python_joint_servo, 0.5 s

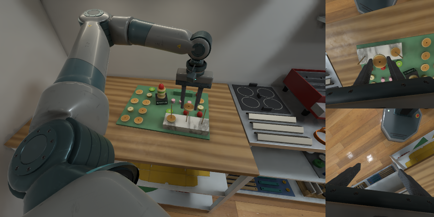R joints 84 47 -57 126 -76 115 -99, 463 -241 238, 0 0 -100, 0 100 0, 128. L joints 110 59 -107 121 -81 85 -84, 504 313 154, 0 0 -100, -58 82 0, 47. Torso joints 669. Base. Head 47 44. Camera 111 60 578, 49 53 -70, 73 -68 0
right.servo_j([1.463, 0.823, -0.997, 2.207, -1.325, 2.009, -1.724])
right.gripper.move(0.128)
left.servo_j([1.919, 1.025, -1.871, 2.120, -1.422, 1.480, -1.468])
left.gripper.move(0.047)
torso.move(0.669)
base.move(0.000, 0.000, 0.000)
head.move(0.820, 0.768)

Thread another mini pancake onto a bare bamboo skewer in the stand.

right.servo_j([1.464, 0.822, -0.997, 2.207, -1.324, 2.009, -1.724])
left.servo_j([1.783, 1.017, -1.945, 2.115, -1.578, 1.349, -1.451])
left.gripper.move(0.045)
head.move(0.819, 0.768)
